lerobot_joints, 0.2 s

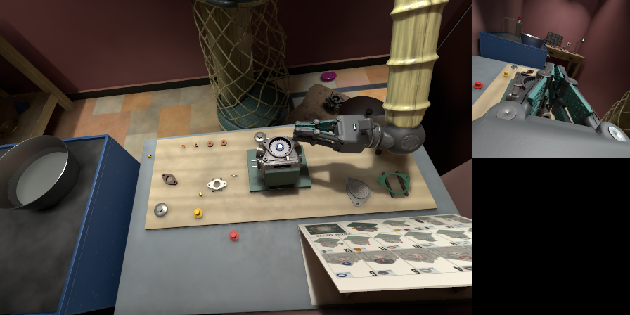R joints 104 -1 -22 75 143 101 145, 652 -525 191, -82 -57 0, -57 82 0, 4. Torso joints 743. Camera 785 -843 670, -39 29 -87, 74 67 -10
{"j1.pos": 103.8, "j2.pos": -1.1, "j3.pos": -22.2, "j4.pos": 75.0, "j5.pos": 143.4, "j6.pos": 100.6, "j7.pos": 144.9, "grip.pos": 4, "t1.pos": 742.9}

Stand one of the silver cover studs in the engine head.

{"j1.pos": 103.3, "j2.pos": -0.9, "j3.pos": -22.1, "j4.pos": 74.6, "j5.pos": 143.5, "j6.pos": 100.5, "j7.pos": 145.1, "grip.pos": 0, "t1.pos": 743.0}
